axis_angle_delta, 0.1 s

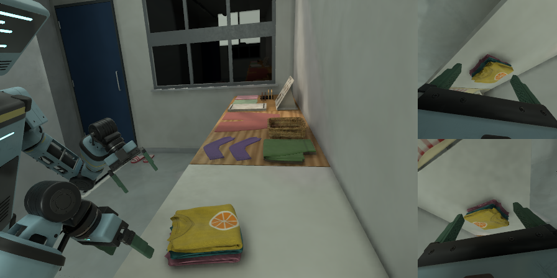R 460 -165 149, 44 28 -85, -81 53 -25, 110. L 450 166 165, 51 -32 -79, 85 33 41, 110. Base. Camera 606 -664 556, 10 94 -31, 99 -13 -7

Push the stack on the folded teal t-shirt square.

right position: -0.4 -0.7 2.0; rotation: -0.38 -0.55 0.74 2.7
left position: -0.3 0.6 0.6; rotation: -0.15 0.77 0.62 3.2
base: 0.0 0.0 0.0
